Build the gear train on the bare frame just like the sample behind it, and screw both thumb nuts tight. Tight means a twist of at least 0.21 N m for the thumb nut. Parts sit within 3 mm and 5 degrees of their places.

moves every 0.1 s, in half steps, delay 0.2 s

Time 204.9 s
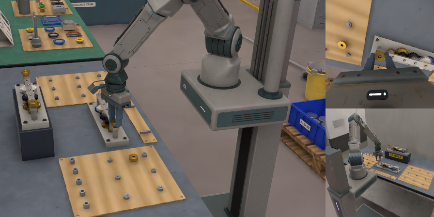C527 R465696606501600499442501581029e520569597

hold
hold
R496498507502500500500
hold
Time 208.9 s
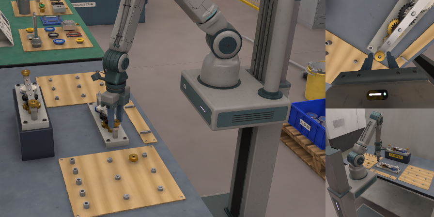C527 R465695607500600500538500593040e493563645

R502500500498380500500
R500500500498406500500
R500500500500450500500
hold
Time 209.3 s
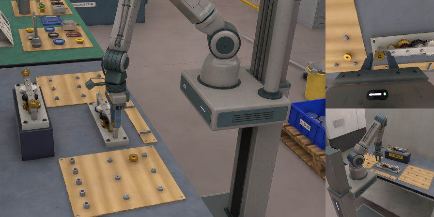C527 R465695607500600500452500587040e487567656

hold
hold
hold
hold
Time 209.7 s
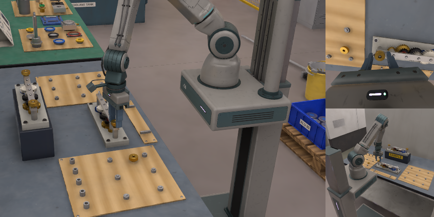C527 R465695607500600500446500584040e487568656

R500500500500500500460
hold
hold
hold
R500500500500524500500
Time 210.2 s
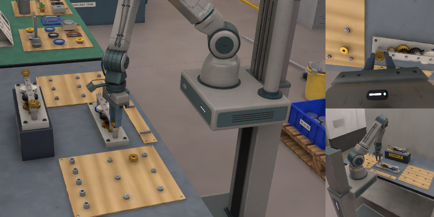C527 R465695607500600500446500584029e487568656

R500500500500570500500
R500500502500606500500
R500500502500618500500
R500500502500620500500
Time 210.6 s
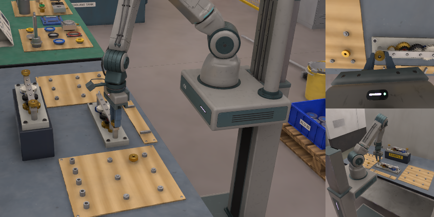C527 R465695607500600500464500593029e488567654

R500500502500620500500
R500500502500620500500
R500500502500620500500
R500500502502620500500
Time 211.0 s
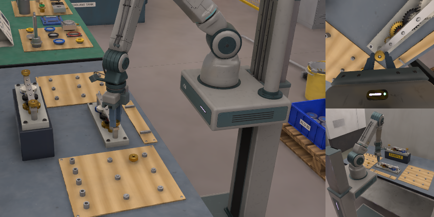C527 R465695607500600500553500585029e493563644

R500500502502620498500
R500500502500620498500
R499500504500620500500
R499500504502620500500
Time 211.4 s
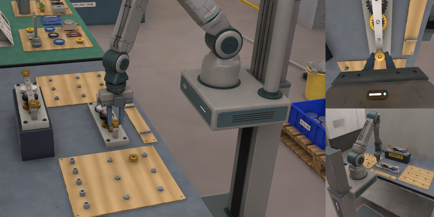C527 R465695607500600500596500528029e497561638

R499500504502620500500
R499500504502620500500
R497500504500620500500
R497500504500620500500
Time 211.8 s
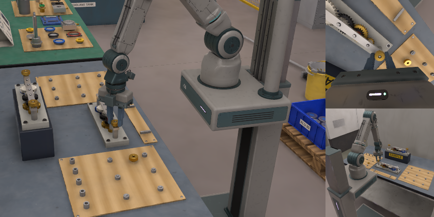C527 R465695606500600500585500448029e501560630

R497500504502620500500
R497500504502620500500
R497500504502620500500
R497500505502620502500e527508455
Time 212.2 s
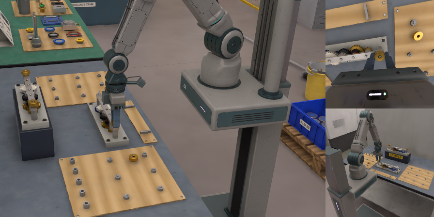C527 R465696606500600500519500402029e505561623

R497500505502620502500
R497500505502620502500
R497500505500620502500
R497500505500620502500
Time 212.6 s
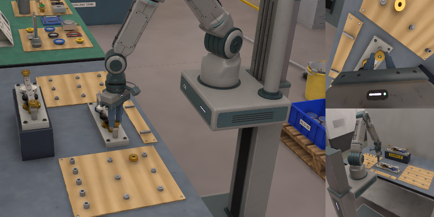C527 R465696606500600500440500420029e509562615

R497500505502620502500
R497500505502620502500
R497500505502620502500
R497498505502620502500
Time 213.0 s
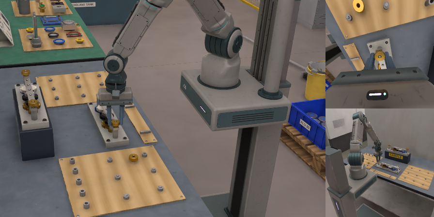C527 R465696606500600499400500491029e514565607

R497498505502620502500
R497498505502620502500
R495500505502622502500
R495500505502596502500
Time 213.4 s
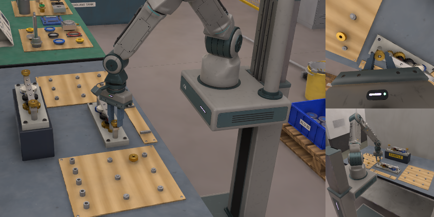C527 R465696606501600500426501567030e519569598

R497502505502554502500
hold
hold
hold
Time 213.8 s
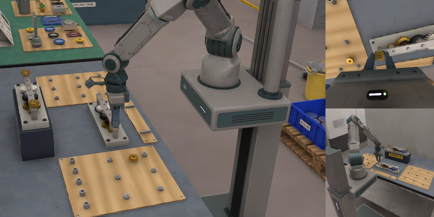C527 R465695606500600499480501598029e523573592

R498502508502500498514
R498502508502500498513
hold
R502500498
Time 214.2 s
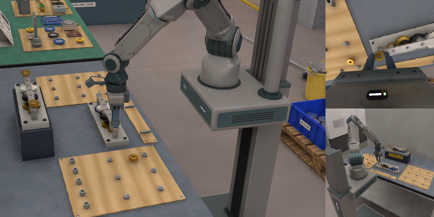C527 R464695607500600500481500598043e523573592

R503490495500496500500
R506474491500490500500
R511468484500472500500
R515476478500446500500
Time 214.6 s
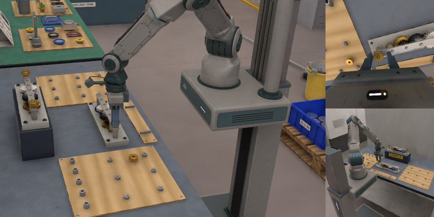C527 R464695607500600500481500598042e523573592

R515490475500426500500e512480513
R515498476500420498500e504484513
R517500475500420498500
R515500475500420500500
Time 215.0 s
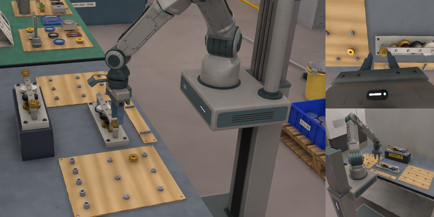C527 R467690603500600500451500587042e527568595

R516498473500420500500
R516500473500420500500
R516500473500420500500
R517500475500420498500
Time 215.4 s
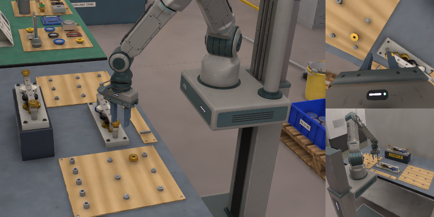C527 R470690598500600500412500547042e527565598

R518500473500420498500
R516500473500420500500
R516500473500420500500
R518498473500420500500
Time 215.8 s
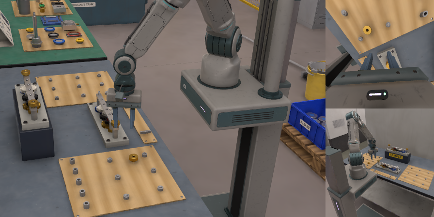C527 R474690592500600500400500493042e526562601

R518500473500420498500
R518500473500420498500
R516500473500420500500
R516500473500420500500
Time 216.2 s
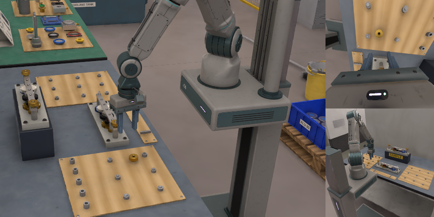C527 R477690587500600500419500441042e525560604

R518502473500420500500
R515508475500420498500
R515518476500434498500
R512534480500460500500
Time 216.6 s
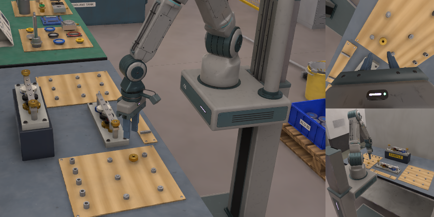C527 R480691581499600500463500407042e524560606

R509546485500482500500
R505552495
R500542500
hold
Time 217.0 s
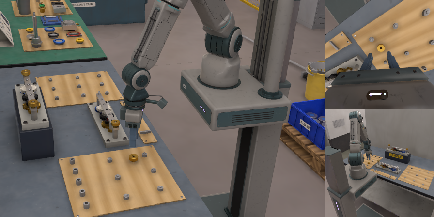C527 R483696577500600501495501400042e520563603

hold
hold
R500500500
R500504500
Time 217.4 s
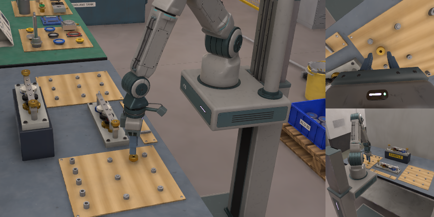C527 R483702577500600501496501400042e517566601

R500522498
R501540496
R501546496
R501536496
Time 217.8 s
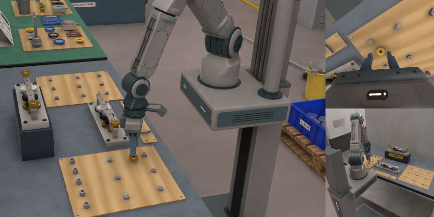C527 R483703577500600500495500400042e517567601

R500518500
R500506500
hold
R500500500
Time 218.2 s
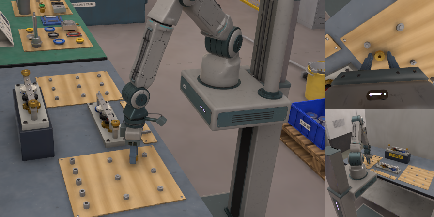C527 R483711576500600501495501400042e513573598

hold
R500500500500500500460
R500500500500500500460
R500500500500500500471
hold
